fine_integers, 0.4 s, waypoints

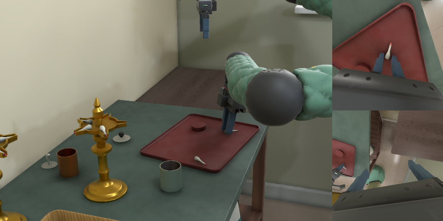R 665 -496 1079, 0 0 -100, 0 -100 0, 110. L 630 -136 841, 17 5 -98, -28 96 0, 22. Camera 839 1219 1457, -1 -93 -37, -100 3 -4
66526,-49590,107865,-31410,7,35,11000,63038,-13552,84129,-4227,29386,373,2160

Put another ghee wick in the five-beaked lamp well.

66496,-49580,107889,-31419,6,17,11000,63052,-13605,83844,-4355,29368,396,1860
